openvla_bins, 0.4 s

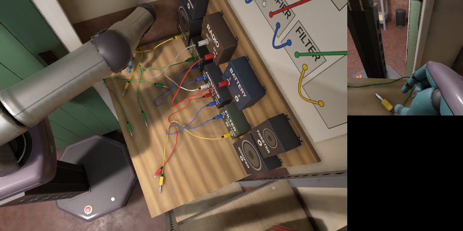R -206 -190 908, 3 78 63, -99 8 -6, 12, tips 15 28 124, 15 65 125, 7 43 74, -10 41 66, -21 39 60. Base. Camera 892, 4 -30 -95

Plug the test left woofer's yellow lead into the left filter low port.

129 140 138 127 130 133 39 129 126 128 128 129 128 128 128 128 128 128 128 128 128 128 128 128 128
